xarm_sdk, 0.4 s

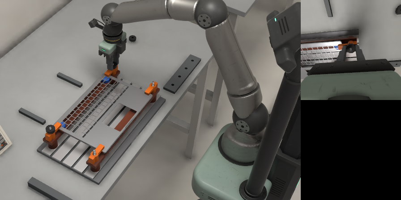R 574 12 100, -1 0 -100, 2 -100 0, 28. Base. Camera -190 1128 1349, 32 -60 -73, -85 -52 5
arm.set_servo_cartesian([573.8, 11.7, 100.1, -180.0, 0.5, 1.1])
arm.set_gripper_position(219)
base.move(0.0, 0.0, 0.0)

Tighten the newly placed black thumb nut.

arm.set_servo_cartesian([576.0, 11.6, 99.5, -180.1, -0.2, -50.0])
arm.set_gripper_position(174)
base.move(0.0, -0.1, 0.0)
